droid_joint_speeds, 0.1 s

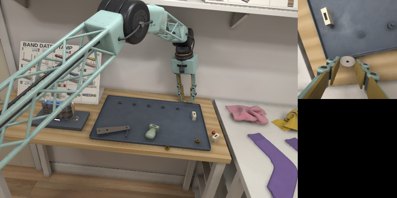R joints 29 63 49 -13 60 -1, 957 -592 43, 3 -23 -97, 40 90 -20, 45. Torso joints 23. Base. Camera -104 -395 644, 86 1 -52, 6 -100 8

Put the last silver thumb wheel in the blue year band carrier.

[0.17, 0.07, -0.35, 0.54, 0.53, -0.42, 0.80, 0.000, 0.000, 0.000, 0.00]
